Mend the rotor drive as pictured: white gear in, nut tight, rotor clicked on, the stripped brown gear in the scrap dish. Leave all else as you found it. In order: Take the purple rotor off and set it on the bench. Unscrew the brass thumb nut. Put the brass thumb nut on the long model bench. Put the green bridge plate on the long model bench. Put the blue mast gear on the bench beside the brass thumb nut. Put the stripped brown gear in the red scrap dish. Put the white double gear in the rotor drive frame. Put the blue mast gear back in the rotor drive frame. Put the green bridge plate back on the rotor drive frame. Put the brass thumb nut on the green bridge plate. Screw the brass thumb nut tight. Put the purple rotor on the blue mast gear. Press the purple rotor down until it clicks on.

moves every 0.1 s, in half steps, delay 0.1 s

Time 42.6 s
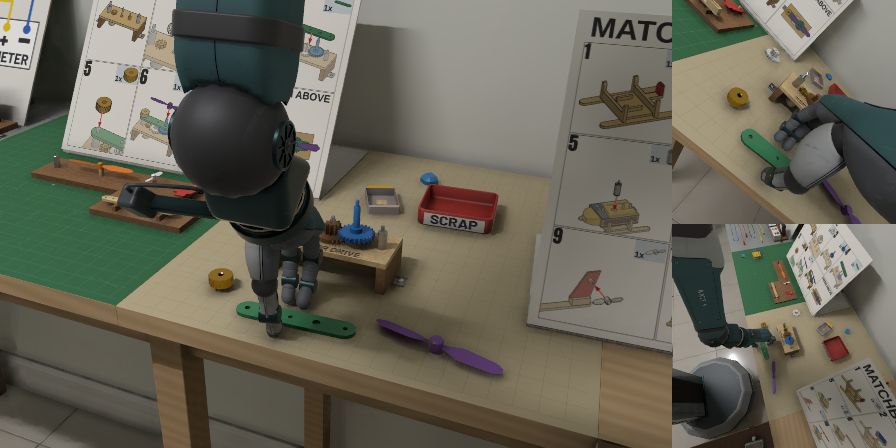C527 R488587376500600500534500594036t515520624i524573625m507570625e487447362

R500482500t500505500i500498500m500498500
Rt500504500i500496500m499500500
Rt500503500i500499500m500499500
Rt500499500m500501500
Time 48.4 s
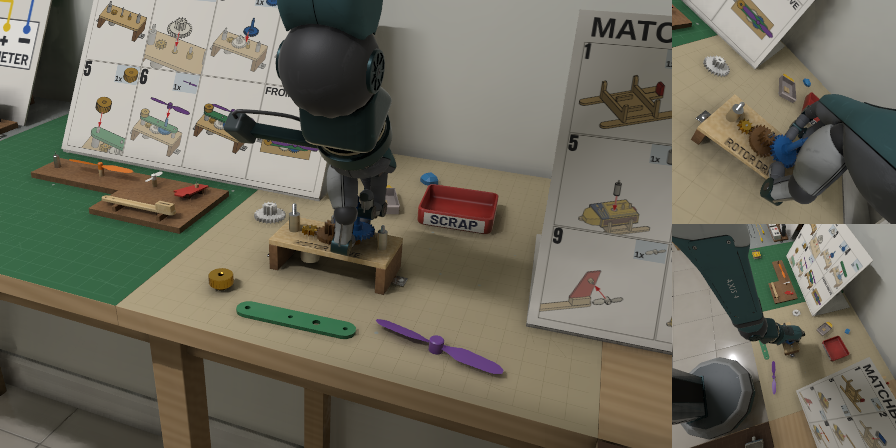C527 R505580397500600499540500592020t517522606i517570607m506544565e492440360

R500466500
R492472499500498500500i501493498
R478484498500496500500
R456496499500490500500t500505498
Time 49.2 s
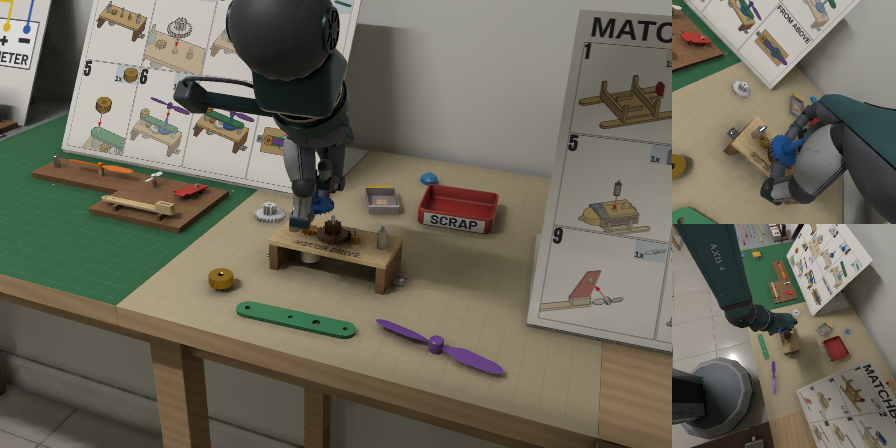C527 R492573396501600500531500595020t517522606i517570607m506545563e485432363

R392500496500474500500
R400508496500476500500
R414524495500480502500
R434544497500486502500
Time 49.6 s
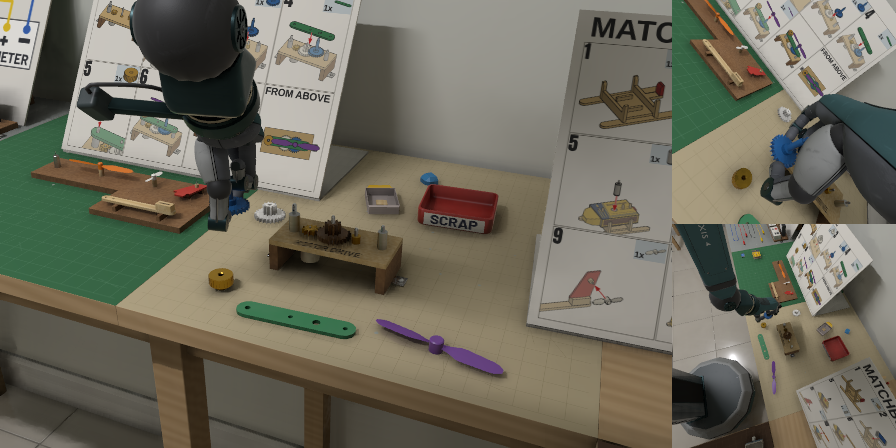C527 R471574395501600500513500599020t517523606i517570607m506545563e470433366

R452562498500490502500
R470564498500492500500
R486550499
R496534500
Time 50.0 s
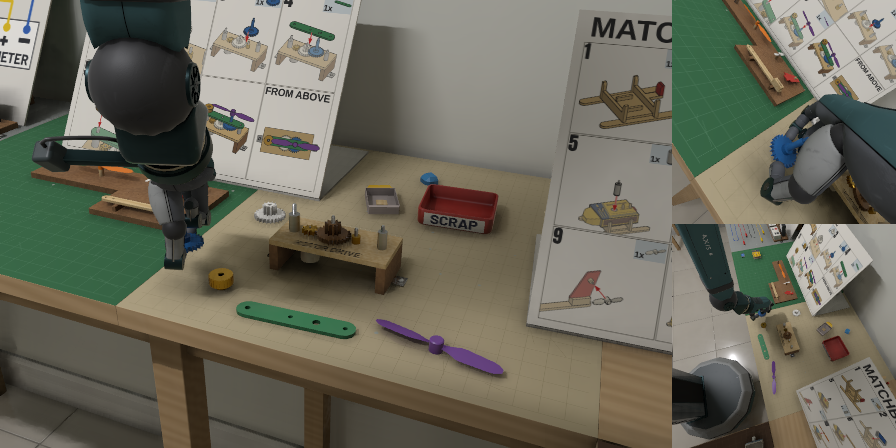C527 R461585395501600499505501600020t517523606i517570608m506545563e463444367

R498522500
R500514500
R500508500
R500506500t500502499i500496499
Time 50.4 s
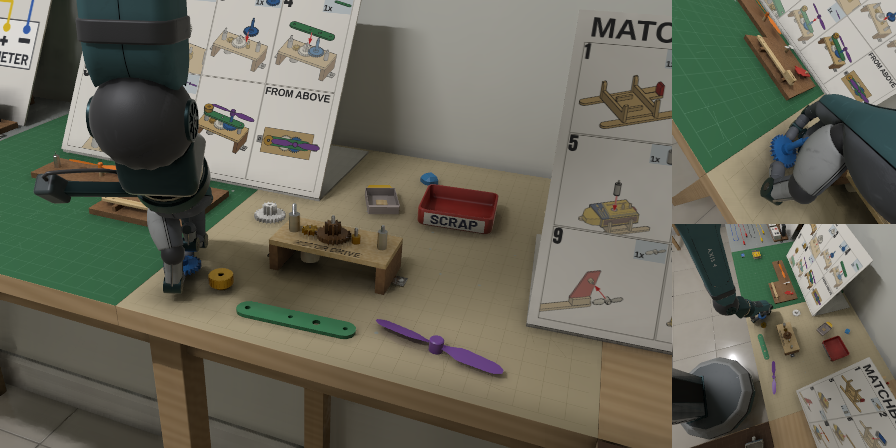C527 R460591395501600500504500600020t517523606i517570608m506545563e462450366

R500502500t501500500i500499500
Rt500498500i500502500
Rt499496500i500504500
Rt497494501i499507500m500499503
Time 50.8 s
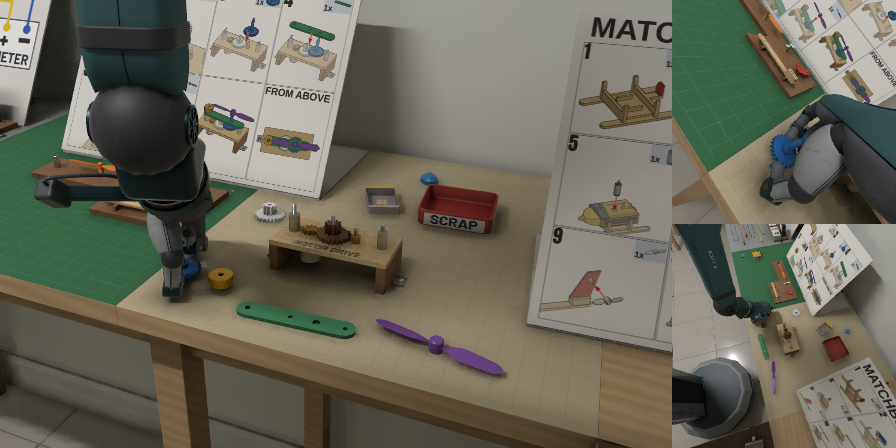C527 R460591395501600500504500600021t518522607i517571608m506545563e462450366

Rt497494501i499507500m500500506
Rt500497500i499506500m500500506
Rt500499500i499504500m500500506
Rt501500499i499500500m500499505
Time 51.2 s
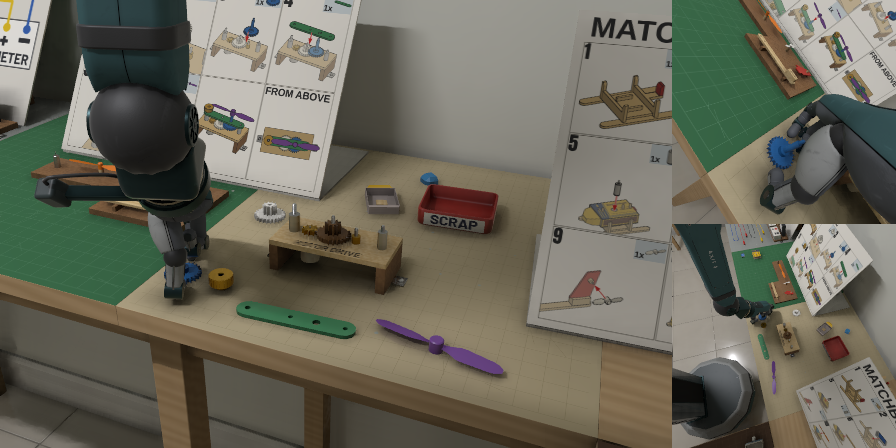C527 R460591395501600500504500600030t515516607i516578607m506544568e462450366

Rt501502500i500497500m500499504
Rt501504499i501494499m500500501
Rt501505499i501493499m500500497
Ri500496499
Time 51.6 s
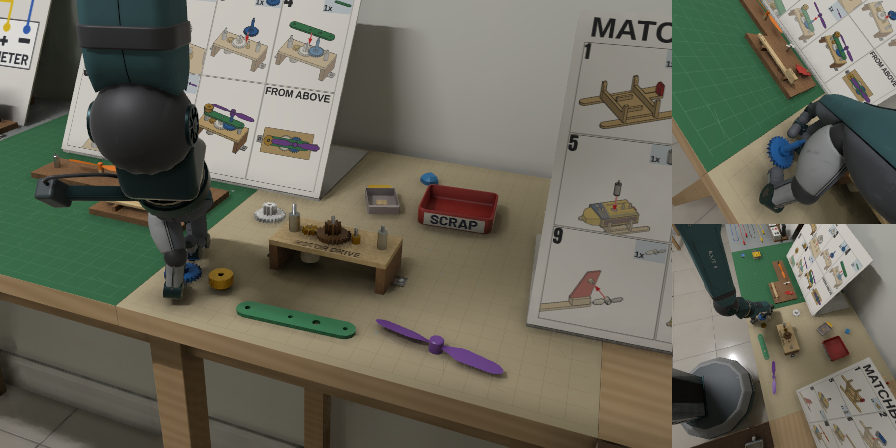C527 R460591395501600500504500600027t516518607i516577607m506543573e462450366

R500496500t500497501i499503501m500500502
R500488500m500500504
R500488500
hold
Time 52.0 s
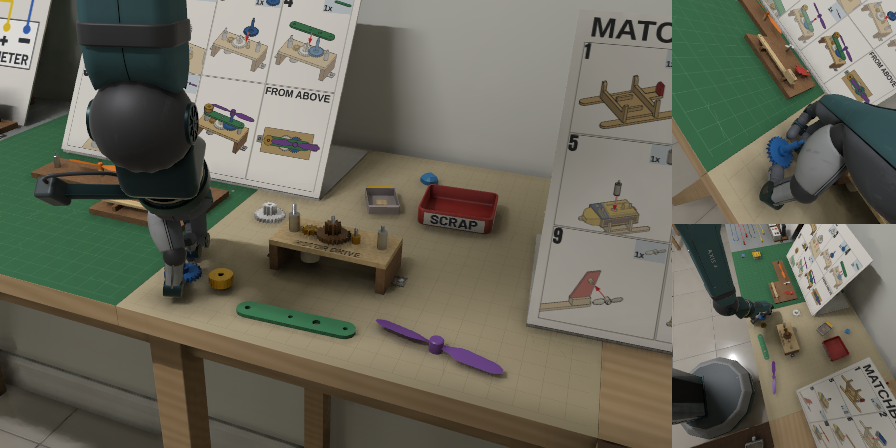C527 R460590395501600500504500600026t516518607i516576607m506543573e462449366

hold
R500498500
R500494502
R500478500
R500460500t501506499i501495500
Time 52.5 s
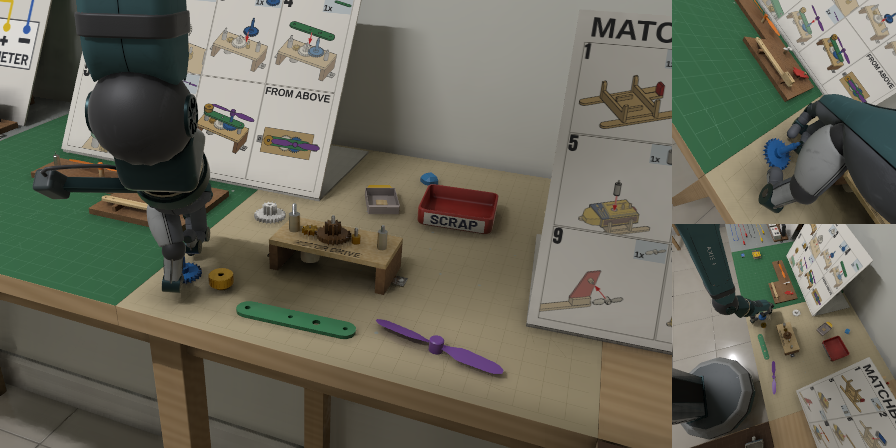C527 R460589395501600500504500600029t516517607i516577608m506544574e462448366

R500440500
R502430500500502500500i501495500
R514438503500504500500i500495500
R530456504500508500500t500501500i501495500
